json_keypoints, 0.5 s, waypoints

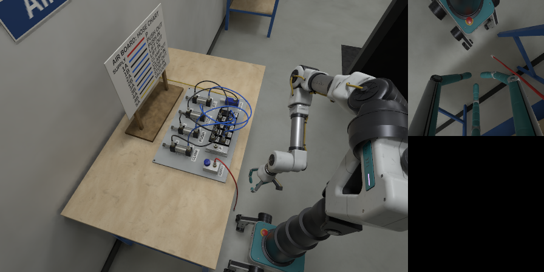R 235 -173 733, 19 0 -98, 92 35 18, 26, tips 0 -20 200, 17 9 199, -16 10 200. Base. Camera 330 331 1841, 18 -53 -83, -95 -31 -1
{"arm": {"points": [212.1, -173.0, 851.2, 214.4, -180.7, 729.3, 256.4, -164.8, 737.6], "thumb": [0.0, -19.6, 199.8], "index": [16.9, 9.3, 199.2], "middle": [-16.4, 9.5, 199.6]}, "base": [0.0, 0.0, 0.000]}

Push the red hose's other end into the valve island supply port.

{"arm": {"points": [258.0, -81.8, 716.6, 259.5, -87.3, 594.5, 302.9, -74.8, 603.2], "thumb": [0.0, -19.8, 199.4], "index": [17.2, 9.5, 199.3], "middle": [-17.0, 9.3, 199.5]}, "base": [0.1, -0.1, 0.000]}
